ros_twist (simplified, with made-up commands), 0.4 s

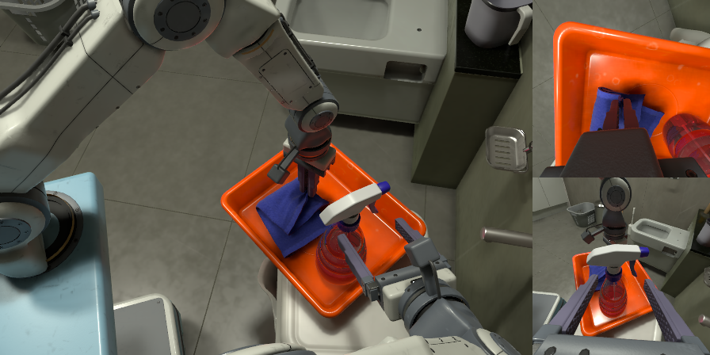R 730 62 757, -2 85 -52, 100 2 -1, 73. L 700 254 586, 1 0 -100, 65 -76 0, 7. Camera 551 -170 1353, 9 52 -85, 97 -25 -6

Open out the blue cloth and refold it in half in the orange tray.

right_twist: {linear: {x: -0.043, y: -0.001, z: 0.007}, angular: {x: 0.08, y: 0.04, z: -0.05}}
right_gripper: {position: 0.067}
left_twist: {linear: {x: -0.008, y: -0.007, z: 0.178}, angular: {x: -0.04, y: 0.03, z: 0.00}}
left_gripper: {position: 0.007}
